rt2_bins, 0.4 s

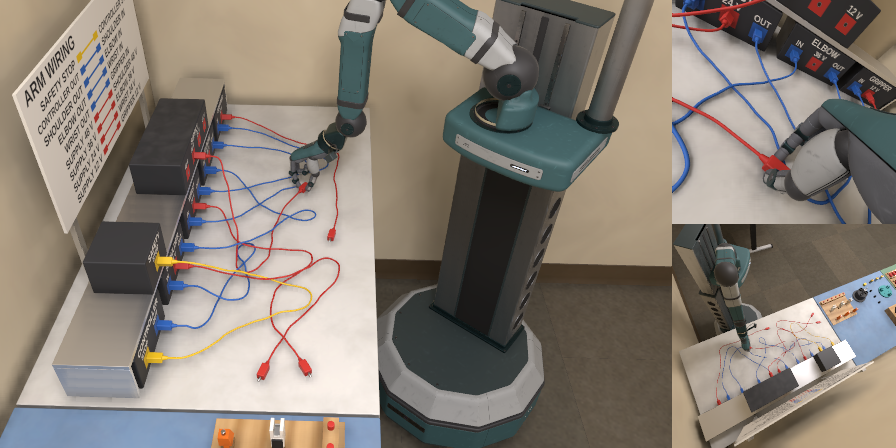R 277 -409 817, 14 4 -99, 25 -97 0, 5, tips 16 32 124, 16 60 124, 7 44 66. Base. Camera 1208 478 1814, -58 -48 -66, -65 76 1

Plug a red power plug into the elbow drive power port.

0 129 131 128 125 138 144 251 127 128 128 128 128 128 128 128 129 128 128 128
